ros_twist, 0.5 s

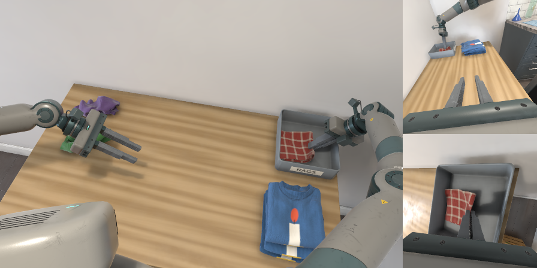R 755 -412 42, 7 44 -90, 9 -90 -43, 3. L 467 149 189, 7 -84 -53, -100 -8 0, 31. Base. Camera 55 -149 961, 57 13 -81, 26 -97 2

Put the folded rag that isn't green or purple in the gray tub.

right_twist: {linear: {x: 0.002, y: -0.021, z: -0.016}, angular: {x: 0.02, y: 0.00, z: 0.00}}
right_gripper: {position: 0.005}
left_twist: {linear: {x: 0.000, y: 0.000, z: 0.000}, angular: {x: 0.00, y: 0.00, z: 0.00}}
left_gripper: {position: 0.031}
cmd_vel: {linear: {x: 0.000, y: 0.000}, angular: {z: 0.000}}
